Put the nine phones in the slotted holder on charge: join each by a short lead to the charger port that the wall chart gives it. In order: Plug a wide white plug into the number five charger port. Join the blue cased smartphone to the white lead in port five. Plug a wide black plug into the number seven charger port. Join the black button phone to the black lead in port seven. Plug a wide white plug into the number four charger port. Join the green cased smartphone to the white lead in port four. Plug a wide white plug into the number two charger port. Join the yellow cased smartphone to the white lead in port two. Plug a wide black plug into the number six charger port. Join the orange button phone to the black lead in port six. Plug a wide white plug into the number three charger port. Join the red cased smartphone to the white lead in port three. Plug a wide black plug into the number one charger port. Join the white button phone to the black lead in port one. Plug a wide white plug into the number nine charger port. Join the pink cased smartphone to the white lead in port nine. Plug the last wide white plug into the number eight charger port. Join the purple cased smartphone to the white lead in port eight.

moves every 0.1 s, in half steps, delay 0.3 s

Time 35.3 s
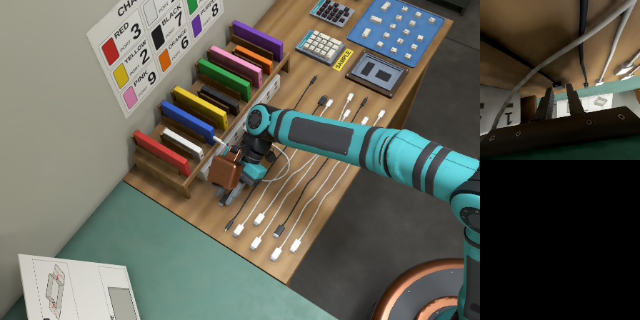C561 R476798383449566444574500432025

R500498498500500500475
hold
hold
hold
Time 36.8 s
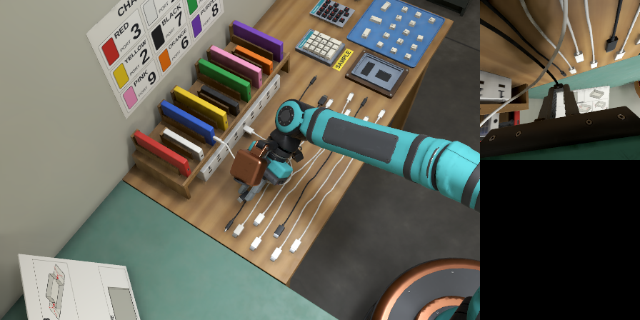C561 R499782377440565453561500421015

R615440499500530498500
R607428514502532498500
R599420526502532498500
R588412540500532500500
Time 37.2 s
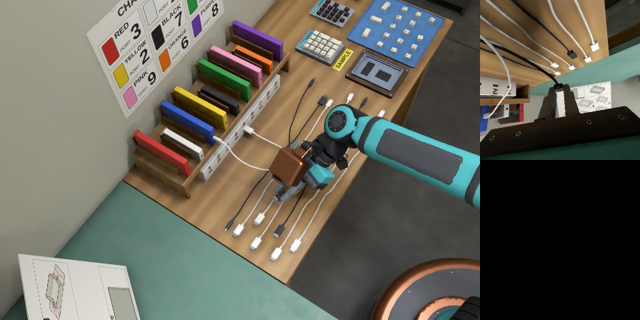C561 R518774375433565464548500412015

R576406550500532500500
R563402562500532500500
R552402574502532498500
R539414590502536498500
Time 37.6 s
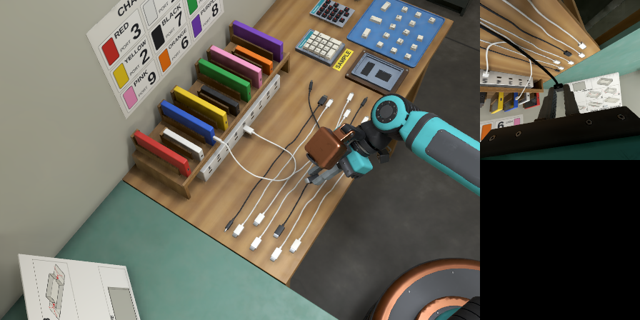C561 R536757383427565480526499404015

R524432605500540500500
R499466616500542500500
R475498622502540500500
R456530616502538500500
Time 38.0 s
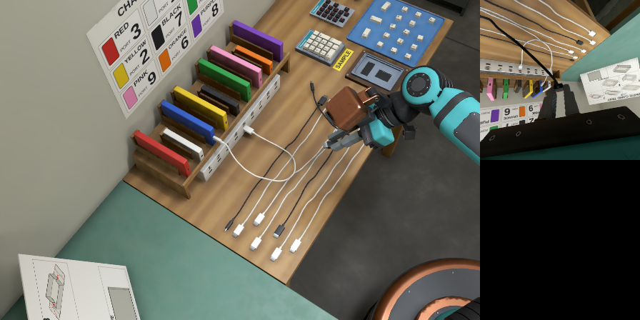C561 R543743397425566495507500400015

R446552605502534500500
R440566596502532500500
R437574589502530500500
R437582581502530500500
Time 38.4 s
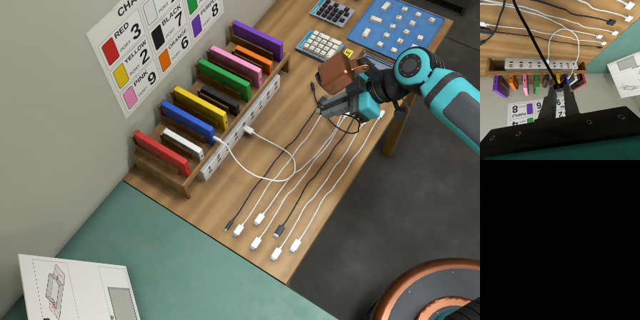C561 R536747418426566512483499401015

R438590573502532500500
R443600562502532500500
R447608550502530500500
R449612541502528500500
